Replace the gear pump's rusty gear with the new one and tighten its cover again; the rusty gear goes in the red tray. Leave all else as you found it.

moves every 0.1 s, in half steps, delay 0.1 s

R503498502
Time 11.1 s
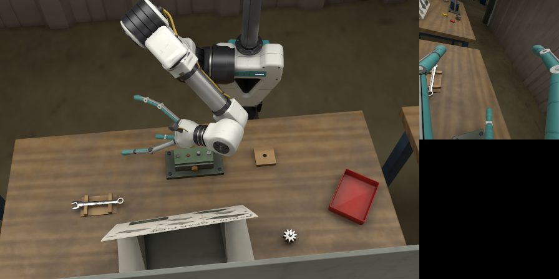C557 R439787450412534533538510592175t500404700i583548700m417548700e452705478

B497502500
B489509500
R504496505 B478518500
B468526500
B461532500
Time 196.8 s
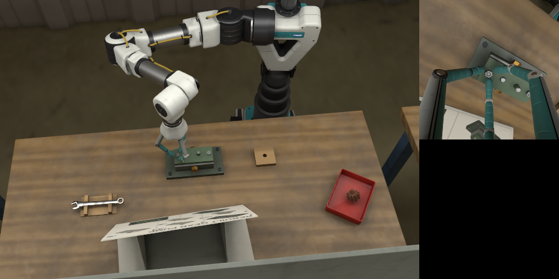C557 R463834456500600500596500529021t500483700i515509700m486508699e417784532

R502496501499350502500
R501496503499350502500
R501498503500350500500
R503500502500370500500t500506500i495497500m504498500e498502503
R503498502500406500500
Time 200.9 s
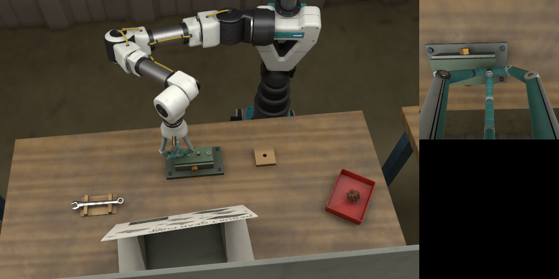C557 R463835456500600500411500546012t500488699i511507700m490507699e417782532

Rt500496500i502502499m497502500
Rt500497500m497501500
Rt500499500i502501500
R502498501499476502500t500499500m498500500
R502498501500430500500i501500500
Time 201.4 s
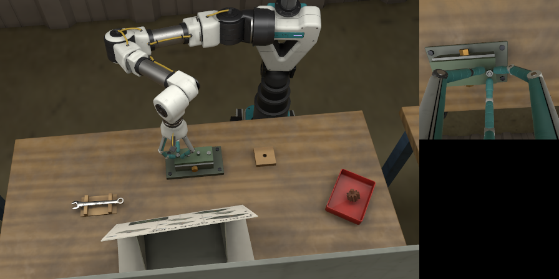C557 R463835456500600500412500547019t500484699i514509700m487508699e417782532

R502498501500388500500
R503496502500362500500
R503496502500354500500
R503496504500352500500e497502505
R501496503500350500500
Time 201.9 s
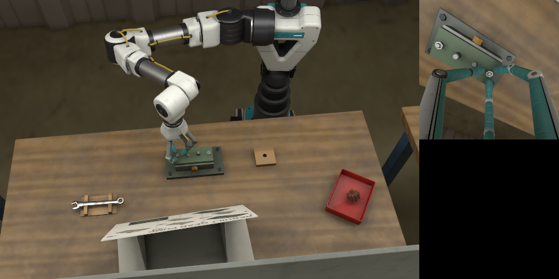C557 R463835456500600500405500467020t500483699i514509700m486508699e417783532

R501496503500350500500
R502496501500350500500
R503498502500350500500e499502502
R503498502500350500500
R503498502500350500500
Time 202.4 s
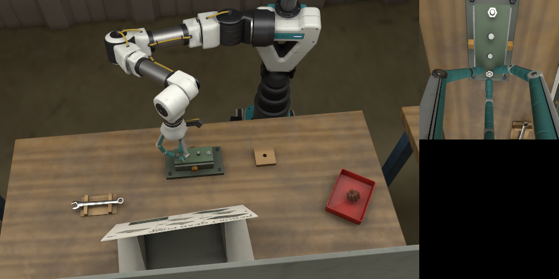C557 R463835456500600500483500401020t500483699i514509700m486508699e417783532

R502496501500350500500
R501498503502350501500e499502502
R502498501502350501500
R503498502500350500500
R503498502500350500500
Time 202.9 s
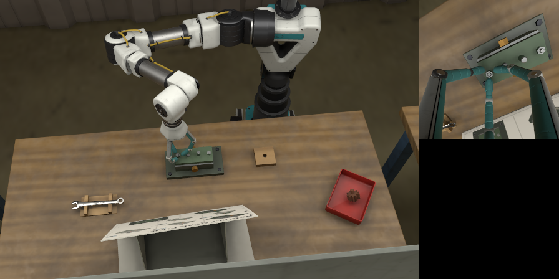C557 R463835456500600500578500438020t500483699i514509700m486508699e417784532

R501496503500350500500e498504503
R501496503500350500500
R502496501500350500500
R503498502500350500500e501498503
R503498502500350500500
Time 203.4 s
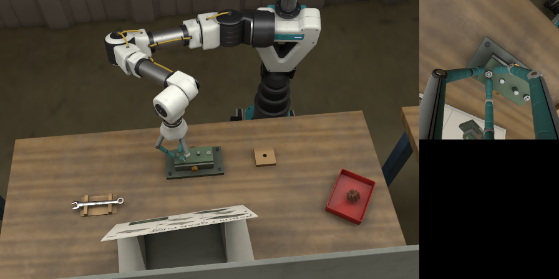C557 R463835456500600500592500539020t500483699i514509700m486508699e417784532

R503496502500350500500
R503498504500350500500
R502498501500370500500t500504500i496497500m503498500
R502498501498406499500
R503496502498444499500t500504500i496497500m504498500
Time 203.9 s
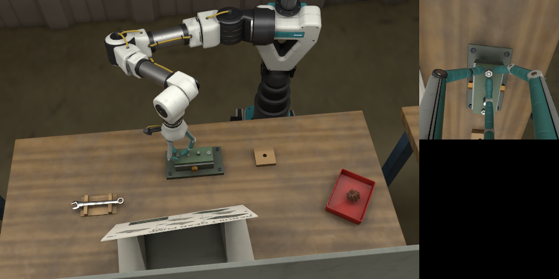C557 R463835456500600501515499599017t500486699i513507700m487507699e417785531

R503496502500472500500t500504500i495497500m504498500
Rt500501500i499500499
Rt500499500i500500499m504498500
Rt500504498i494496497m504498498
Rt500508497i488493496m509495496
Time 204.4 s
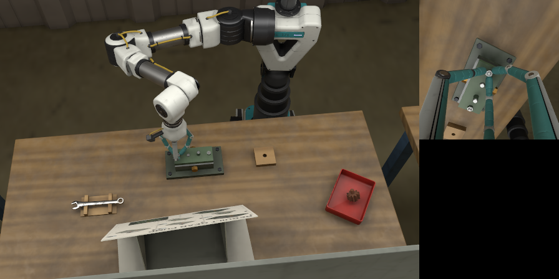C557 R463834456500600501497499600011t500487699i511506699m491505700e417785531

R501498503499508502500m509495496
R501498503499548502500
R501496503499594502500
R502496501498628499500t500507498
R502496501498642499500i490495496
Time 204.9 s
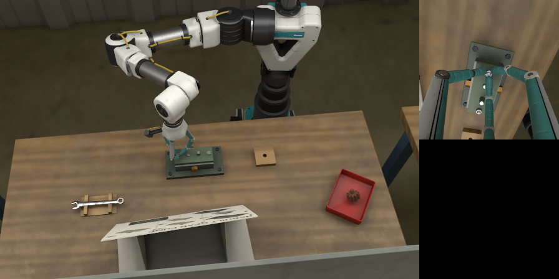C557 R463835456500600500538500593009t500488699i509505699m491505699e417785531

R503498502500648500500t500508498i488494496m510494496e497498505
R503498504500650500500t500509497i487493495m512493495
R503496504500650500500t500510496i486492494m513492494
R501496503500650500500
R503496504500650500500t500510497e499494506
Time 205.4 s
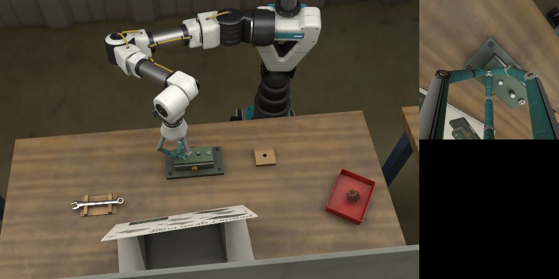C557 R463835456500600500599500512008t500489698i508506699m491505699e417785532

R503496502500650500500m514493494
R503496502500650500500
R503498504500650500500
R503498504500650500500
R503496504500650500500
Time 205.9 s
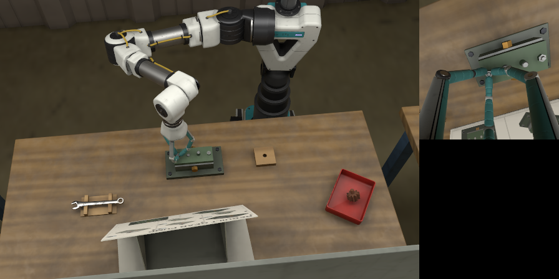C557 R463835455500600500558500419008t500489699i508506699m491505699e417784532

R503496504500650500500i487491494m513493495e498498503
R503496502500650500500
R503496502500650500500
R503496504500650500500
R503496504500650500500m515492494e499494506
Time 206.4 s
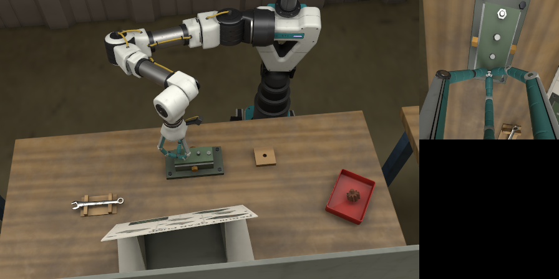C557 R463835456500600500457500410008t500490699i509506699m491506699e417784532

R503496504500650500500
R503496502499650502500
R503498502499650502500
R503502502500650500500t500505498i489494496m507494497
R503504502500644500500
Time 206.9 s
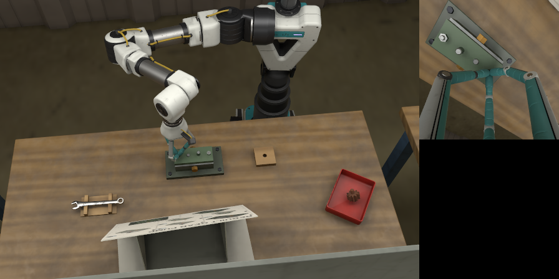C557 R463834456499600500400499495001t500494697i506504698m494504698e417783532

R503504504500614500500t500499500i495497498m504498498
R503502502500576500500t500494501i502501500m497502500
R503502502500540500500t500490503i508505502m492505502
Rt500489503i509505502m491505502
R503502502500506500500t500491502i509505502m493504502
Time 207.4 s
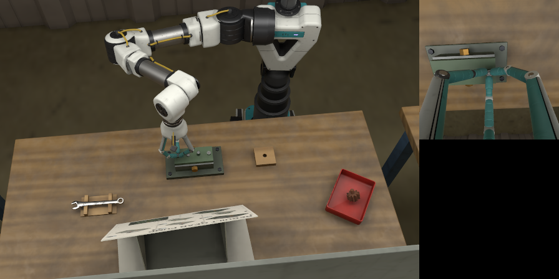C557 R463834456500600500412500547017t500485699i513507699m487507699e417783532

Rt500498500i503502500m498501500
hold
Ri499500500
R501496503500474500500t500501500e499492506
R501496503500428500500
R501496503500388500500
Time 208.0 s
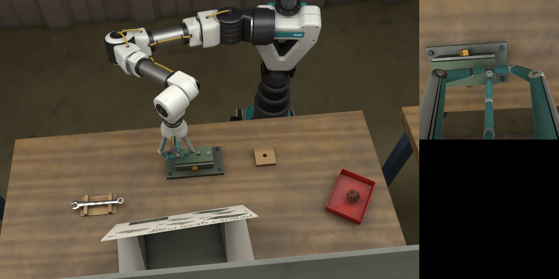C557 R463835456500600500409500541022t500483700i515509699m485508699e417783532

R503498502500364500500
R503498502500354500500
R503498502500350500500
R503498502500350500500
R502498501500350500500e498502503
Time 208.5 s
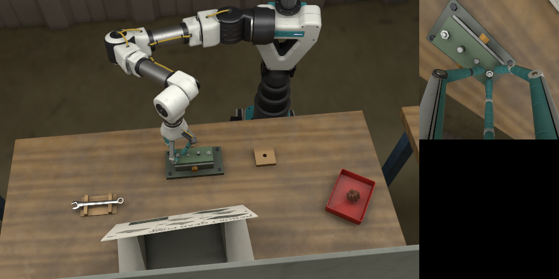C557 R463835456500600500415500448022t500483700i515509699m485508699e417784532

R502496501500350500500
R502496501500350500500
R503496504500350500500
R503498504500350500500
R502498501500350500500e499502502
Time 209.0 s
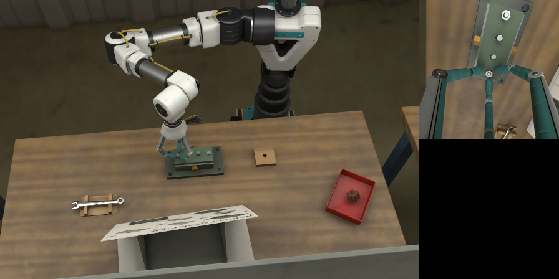C557 R463835456500600500505500400022t500483700i515509699m485508699e417784532

R502498501500350500500
R502498501502350501500
R503496502500350500500
R503496502500350500500e500502500
R503498502500352500500
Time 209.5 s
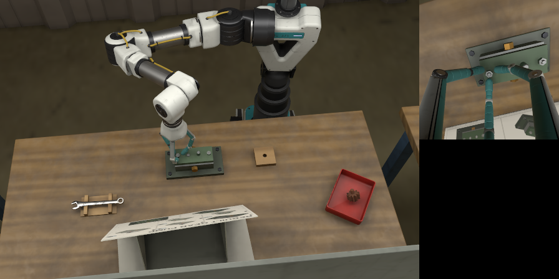C557 R463835456500600500590500456022t500483700i515509699m485508699e417785532

R501498503499352502500
R502498501499350502500e500498504
R503498502500350500500
R503496502500350500500
R503498502500350500500
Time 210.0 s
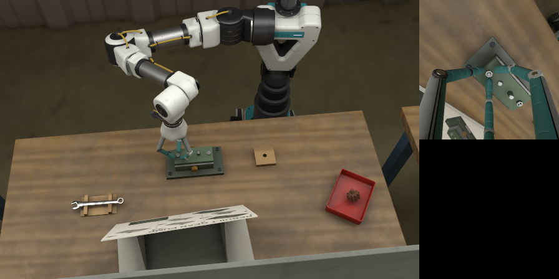C557 R463835456500600500582500558022t500483700i515509699m485508699e417784531

R502498501500350500500
R501498503500370500500t500505500i496497500m503498500
R501496503500404500500
R503498504500442500500t500505500i496497500m503498500
Rt500501500i496498500m504498500
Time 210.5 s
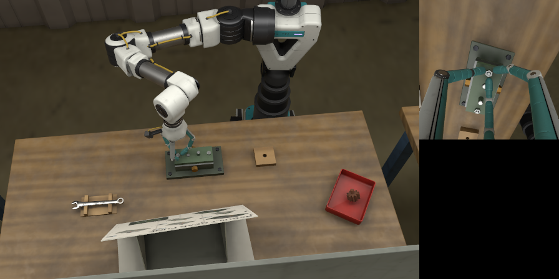C557 R463835456500600500505500600014t500487700i512506699m488507699e417786531

R503496502i496498500
Ri499500500m504498501
Rt500502499i498499499m501500500
Rt500506498i493496497m506497498
R502498501500508500500t500509497i488493495m509494495
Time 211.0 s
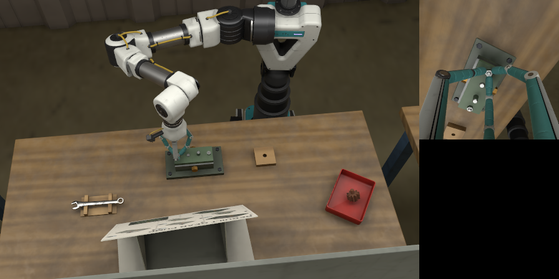C557 R463835456500600500497500600011t500488699i510506700m491506700e417786531

R502498501500548500500
R503496504499592502500i489494496e497496505
R503496504499628502500
R503496502499642502500
R502496501500648500500t500509497i489494496m510494496
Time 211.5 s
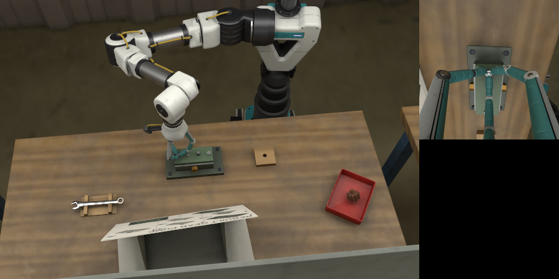C557 R463835456499600500556500583009t500489699i509505699m491505699e417785531

R503496504500650500500t500510497i487493495m512493495e499492506
R503496504500650500500t500511496i486492494m513492494
R503496504500650500500
R503498504500650500500
R502500501500650500500t500506498i491495496m508495497
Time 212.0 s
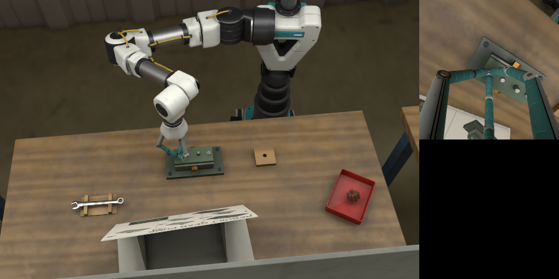C557 R463834456500600500600500491001t500493697i505503698m493503698e417784532

R502502501500650500500t500505499i492495497m510495497
R501502503500650500500t500506498i490494496m511495496
R501502503500650500500e498496508
R501504503500650500500
R501504503500650500500
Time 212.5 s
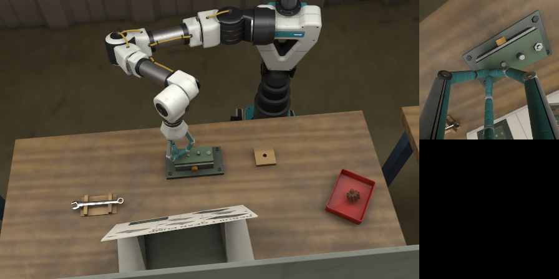C557 R463834455500600500540500408001t500494697i505503698m493504698e417784532

R501504503500650500500
R501502503500650500500
R502502505500650500500
R502502505500650500500e497498505
R502502505500650500500
